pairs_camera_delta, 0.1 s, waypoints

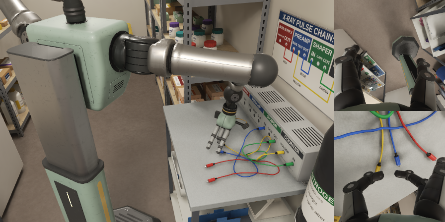R 249 133 1210, -8 87 49, -55 37 -75, 22, tips 0 -21 129, 23 101 131, 0 19 131, -23 102 129. L -444 -290 1409, 4 84 53, 88 22 -42, 126, tips 0 76 145, 23 -74 147, 0 -74 147, -23 -74 147. Camera 819, -4 -84 -54

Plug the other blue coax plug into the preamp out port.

R: position x=+1 y=+6 z=-21 rotation rx=+1.0 ry=-5.1 rz=-4.3 grip=+1 thumb thumb_x=+0 thumb_y=+0 thumb_z=+0 index index_x=+0 index_y=+2 index_z=-2 middle middle_x=+0 middle_y=+0 middle_z=+0 ring ring_x=+0 ring_y=-1 ring_z=+0 | L: position x=+1 y=+0 z=+1 rotation rx=-0.1 ry=-0.7 rz=-0.5
